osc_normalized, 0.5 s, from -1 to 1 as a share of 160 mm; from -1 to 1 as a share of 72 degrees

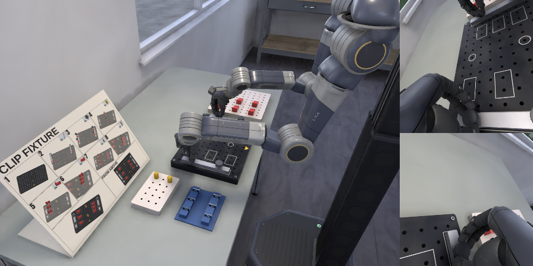R 486 -66 35, 0 1 -100, 73 -68 0, 18, tips 16 30 124, 23 63 125, 7 62 125, -10 42 56, -22 42 51. L 490 235 34, 0 0 -100, -47 88 0, 18, tips 15 -29 124, 24 -63 125, 6 -62 125, -10 -43 56, -22 -42 51. Base. Camera 196 962 709, 28 -76 -59, -94 -35 1

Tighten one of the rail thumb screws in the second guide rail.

[-0.004, 0.002, -0.003, -0.010, 0.002, -0.521, 0.92, -0.012, -0.099, 0.036, 0.008, 0.031, 0.011, 0.005, 0.046, 0.018, 0.000, 0.000, 0.000, 0.000, 0.000, 0.000, -0.001, -0.002, -0.002, -0.003, 0.001, -0.515, 0.91, 0.003, 0.075, 0.025, 0.011, -0.045, 0.013, 0.000, -0.019, 0.008, 0.000, 0.000, 0.000, 0.000, 0.000, 0.000, 0.000, 0.000, 0.000]
